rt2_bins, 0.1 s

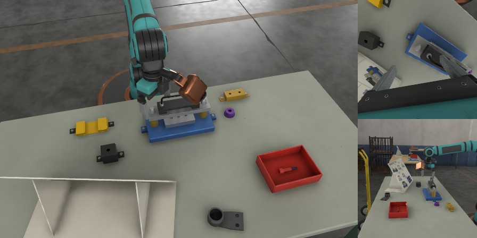R 651 -97 150, 0 0 -100, -56 83 -1, 108. Base. Camera 1307 -264 810, -63 23 -74, 37 93 -3

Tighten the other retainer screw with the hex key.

0 133 118 128 128 128 116 5 128 128 128
